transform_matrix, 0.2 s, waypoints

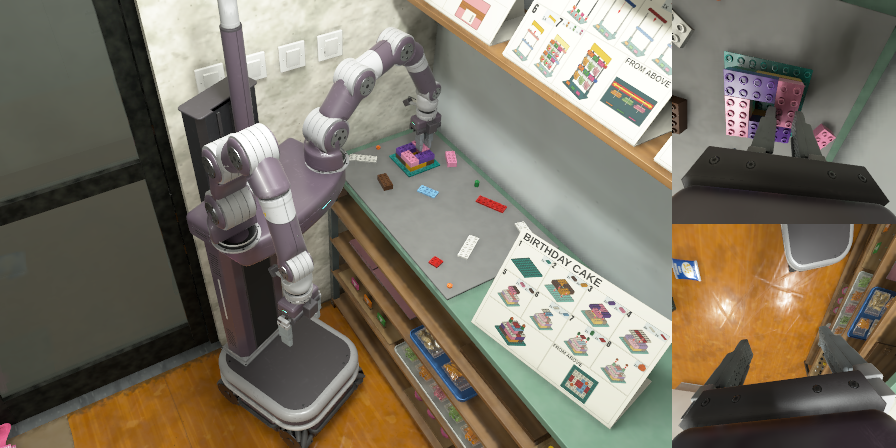R 326 -253 965, 0 0 -100, 0 100 0, 94. L 134 623 888, 0 1 -100, 40 92 1, 25. Base. Camera 977 -924 2231, -44 56 -70, 79 61 -2
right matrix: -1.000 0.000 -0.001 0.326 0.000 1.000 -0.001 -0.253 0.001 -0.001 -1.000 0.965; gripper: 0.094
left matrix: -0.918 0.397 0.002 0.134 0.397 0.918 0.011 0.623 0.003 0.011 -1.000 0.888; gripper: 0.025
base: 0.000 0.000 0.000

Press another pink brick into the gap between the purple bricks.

right matrix: -1.000 0.000 -0.001 0.326 0.000 1.000 0.001 -0.254 0.001 0.001 -1.000 0.965
left matrix: -0.918 0.397 0.002 0.134 0.397 0.918 0.009 0.622 0.002 0.009 -1.000 0.877; gripper: 0.015
